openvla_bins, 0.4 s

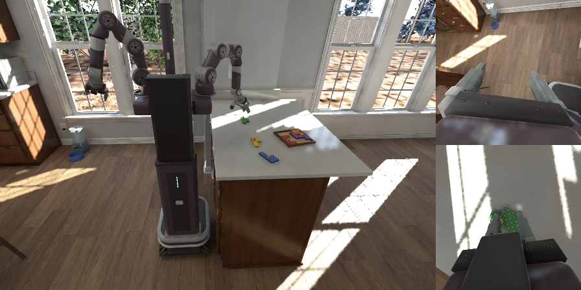R 224 -271 1785, 43 52 74, 65 39 -65, 37. L -748 -308 1402, -42 34 84, 90 28 33, 94. Base. Camera 769, 1 -86 -51

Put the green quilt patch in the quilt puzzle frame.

113 131 143 127 125 127 99 128 128 128 128 128 128 255 128 128 128
